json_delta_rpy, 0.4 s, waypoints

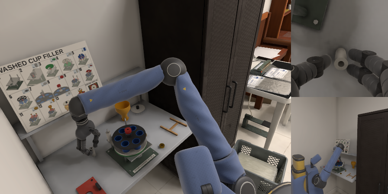R 681 156 59, 0 0 -100, -40 92 0, 27, tips 0 -26 177, 15 24 178, -15 24 178. Base. Camera -143 290 838, 71 -45 -54, -58 -81 -10

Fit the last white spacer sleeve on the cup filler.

{"arm": {"position": {"x": 0.0, "y": 0.0, "z": 0.1}, "grip": 0.11, "thumb": {"thumb_x": 0.0, "thumb_y": 5.0, "thumb_z": 0.0}, "index": {"index_x": 0.0, "index_y": -5.0, "index_z": 0.0}, "middle": {"middle_x": 0.0, "middle_y": -5.0, "middle_z": 0.0}}}
